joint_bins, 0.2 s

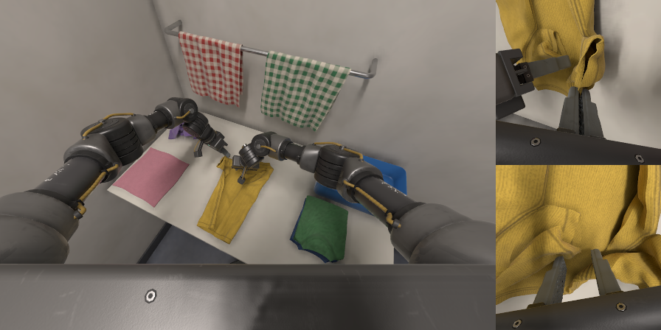R joints 57 1 -84 57 -48 -34 127, 592 31 33, 32 21 -92, -2 98 21, 33. L joints 67 14 -83 49 -62 7 77, 625 97 100, 1 -46 -89, 67 66 -34, 2. Torso joints 855. Base. Head 0 56. Camera 122 1 759, 56 0 -83, 0 -100 0

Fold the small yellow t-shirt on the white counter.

135 136 127 148 115 128 131 77 128 128 128 128 128 128 128 0 128 128 128 128 128 128
